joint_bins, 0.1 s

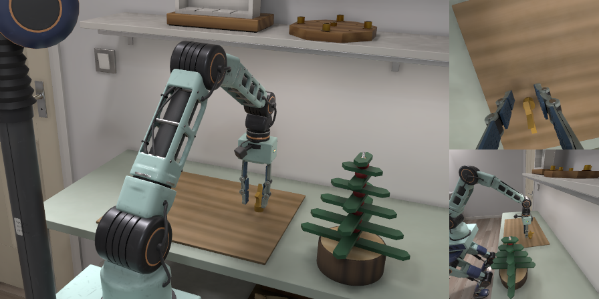R joints 6 34 1 89 0 57 -6, 571 -47 70, 0 1 -100, -3 100 1, 44. Torso joints 317. Base. Camera -661 -467 746, 85 36 -38, 39 -92 2

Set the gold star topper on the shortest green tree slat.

127 134 128 118 128 132 128 81 128 128 128 128
